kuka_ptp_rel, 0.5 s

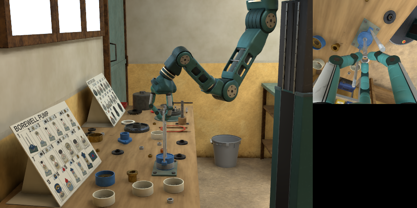R joints -19 30 102 -23 -98 -153, 541 116 219, 0 0 -100, -95 30 0, 16, tips 0 -15 152, 14 8 152, -15 9 152. Torso joints 725. Base. Camera 899 1536 565, -22 -95 -20, -97 23 -2

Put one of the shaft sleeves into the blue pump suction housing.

PTP_REL {A1 -0.02, A2 -0.93, A3 -0.99, A4 0.08, A5 1.76, A6 0.76}
GRIP(1.0)
